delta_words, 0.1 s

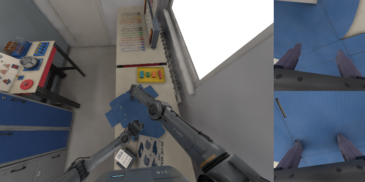R -11 908 312, -3 100 4, -85 0 -53, 86. L 4 856 45, 11 97 22, -99 8 12, 86. Base. Head -4 67. Camera 924, 0 92 39, 100 0 0

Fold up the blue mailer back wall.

R down 1 near 1 tipaway 0 open 1 L left 5 up 1 away 7 tipnear 1 ccw 9
